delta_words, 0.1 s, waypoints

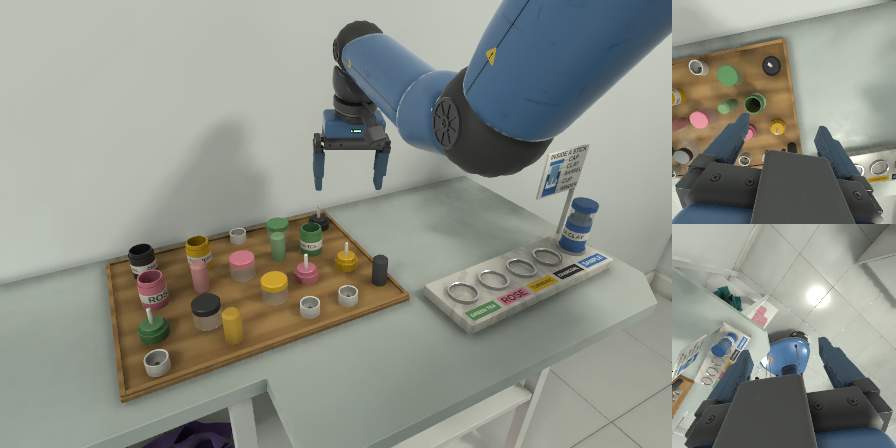R 664 190 692, 0 100 0, 97 0 -25, 94. L 24 323 699, -5 99 14, 99 3 12, 94. Base. Camera 475, 0 51 86, 100 -1 0

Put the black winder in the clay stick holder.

R right 0 ccw 1 L left 23 up 6 away 33 tipaway 5 ccw 7 tipleft 1 close 40 B500499500
